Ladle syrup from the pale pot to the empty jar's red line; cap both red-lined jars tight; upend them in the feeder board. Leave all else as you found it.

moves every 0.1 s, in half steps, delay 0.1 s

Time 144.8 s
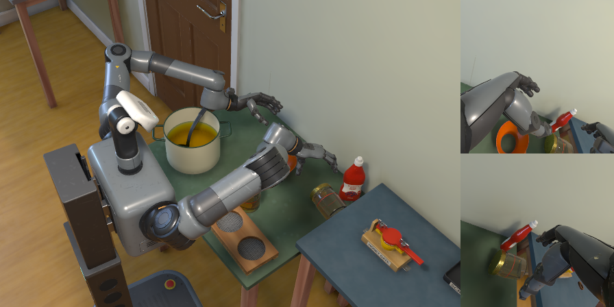C549 R577854543524596485596479519096t517487622i529604624m506607625r482607621e528765468 L540832594579538452449497414074t517499623i528408625m506408624r483407621e408794615

R535594481493470483500e542594469
R524586485493474483500e530584475
R515570490497480486500e520568478
R508542494500488491500e511546487
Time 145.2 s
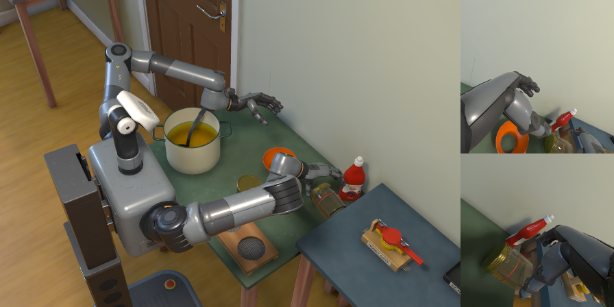C549 R586873540539591486586470541096t517487622i529604624m506607625r482607621e537784462 L540832594579538452449497414074t517499623i528408625m506408624r483407621e408793615

R503514496501496497500
hold
hold
hold
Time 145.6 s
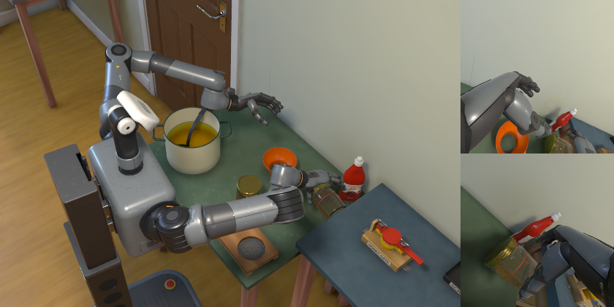C549 R587878539543590488583467546096t517487622i529604624m506607625r482607621e539789460 L540832594579538452449497414074t517499623i528408625m506408624r483407621e408793615

hold
R503500501
R504500500
hold
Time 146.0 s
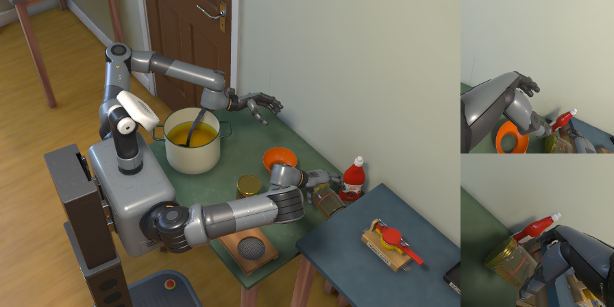C549 R587878539542590488583467546096t517487622i529604624m506607625r482607621e539790460 L540832594579538452449497414074t517499623i528408625m506408624r483407621e408793615

R500500500
hold
hold
R507514501
